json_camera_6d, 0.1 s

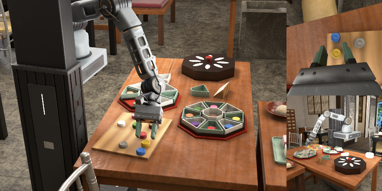R 8 140 1526, -15 93 -33, -97 -8 22, 45. Base. Camera 834, -2 -91 -42
{"arm": {"position": [0.008, 0.140, 1.526], "rotation": [-0.181, -0.352, -0.918, -0.972, -0.079, 0.222], "gripper": 0.045}, "base": [0.000, 0.000, 0.000]}

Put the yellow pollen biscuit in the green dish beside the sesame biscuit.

{"arm": {"position": [0.008, 0.152, 1.532], "rotation": [-0.182, -0.353, -0.918, -0.972, -0.078, 0.222], "gripper": 0.042}, "base": [0.000, 0.000, -0.001]}
